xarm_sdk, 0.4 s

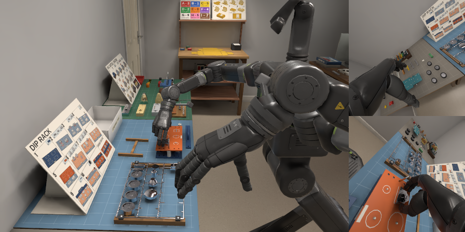R 454 -219 65, 15 -2 -99, 15 99 0, 48, tips 15 16 125, 24 80 125, 6 78 125, -10 40 62, -21 39 57. L 304 473 371, 0 0 -100, -100 0 0, 96, tips 15 12 123, 21 -106 124, 4 -106 125, -13 -107 122, -28 -104 102. Base. Camera 365 869 687, 3 -91 -42, -100 -3 0
right.set_servo_cartesian([453.7, -219.2, 65.2, 179.7, 8.9, 171.2])
right.set_gripper_position(423)
right.move_thumb(15.3, 16.1, 124.7)
right.move_index(23.5, 80.2, 125.5)
right.move_middle(6.2, 77.6, 125.5)
right.move_ring(-9.8, 39.9, 62.3)
right.move_little(-21.3, 39.0, 57.2)
left.set_servo_cartesian([304.3, 472.8, 370.7, -179.8, -0.1, -89.9])
left.set_gripper_position(850)
left.move_thumb(15.0, 12.0, 123.1)
left.move_index(21.1, -105.6, 124.2)
left.move_middle(4.0, -106.2, 125.3)
left.move_ring(-12.6, -106.9, 121.5)
left.move_little(-28.2, -104.4, 102.2)
base.move(0.0, 0.0, 0.0)

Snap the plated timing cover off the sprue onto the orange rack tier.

right.set_servo_cartesian([453.3, -218.6, 67.9, 179.7, 8.9, 171.2])
right.set_gripper_position(410)
right.move_thumb(15.4, 15.4, 124.7)
right.move_index(23.5, 77.3, 125.5)
right.move_middle(6.1, 77.7, 125.5)
right.move_ring(-9.8, 39.9, 65.9)
right.move_little(-21.1, 38.8, 59.7)
left.set_servo_cartesian([304.3, 472.7, 370.7, -179.8, -0.1, -89.9])
base.move(0.0, -0.1, 0.0)
